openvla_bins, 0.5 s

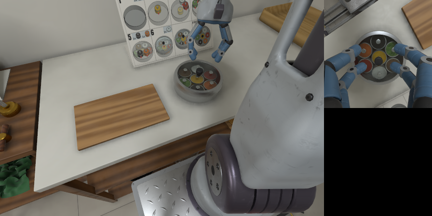R 136 -168 483, -4 79 61, -99 -12 9, 55, tips 18 -36 147, 18 35 147, -18 30 146, -18 -30 146. Camera 472, 0 -57 -82

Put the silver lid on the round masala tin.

127 124 106 128 128 128 107 128 129 128 128 127 128 128 128 128 128 128 128
